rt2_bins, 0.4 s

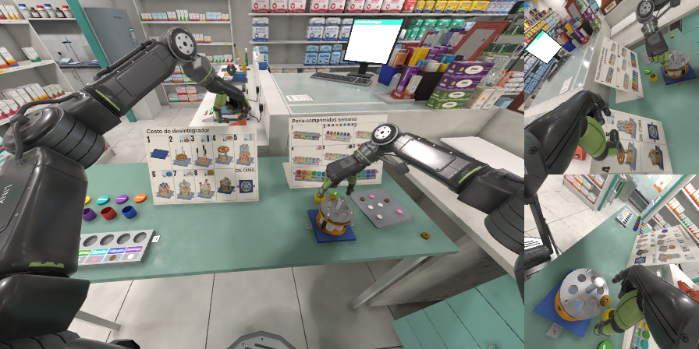R 550 -147 122, 0 0 -100, -29 96 0, 60, tips 15 -5 124, 15 96 126, 6 43 74, -10 40 66, -22 39 59. L 603 200 321, 0 -1 -100, -64 77 0, 16, tips 17 -25 107, 17 -69 108, 7 -44 74, -10 -41 66, -21 -39 60. Base. Camera 108 16 557, 74 14 -66, 19 -98 0

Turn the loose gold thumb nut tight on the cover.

0 129 128 124 128 128 148 176 129 139 115 128 117 114 128 128 128 128 128 128 128 128 128 128 128 128 128 128 128 211 128 128 128 128 128 128 128 128 128 128 128 128 128 128 128 128 128 128
